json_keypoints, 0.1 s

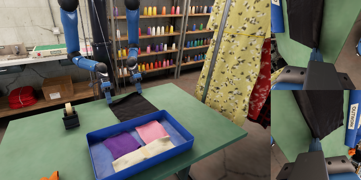R 438 -112 21, 59 0 -81, 81 0 59, 2. L 408 117 23, 61 0 -79, -79 0 -61, 2. Base. Camera 1225 -290 548, -79 36 -49, 42 91 -1
{"right": {"points": [367.2, -111.5, 118.6, 428.8, -111.8, 15.1, 446.4, -111.8, 27.8]}, "left": {"points": [334.6, 116.9, 118.0, 399.2, 116.8, 16.3, 416.5, 116.8, 29.6]}, "base": [0.0, 0.0, 0.000]}

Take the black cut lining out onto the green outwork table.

{"right": {"points": [366.2, -111.5, 117.3, 427.5, -111.6, 13.5, 445.9, -111.6, 26.9]}, "left": {"points": [332.6, 116.1, 115.0, 397.7, 116.0, 13.5, 415.7, 116.0, 27.7]}, "base": [0.1, 0.0, 0.000]}
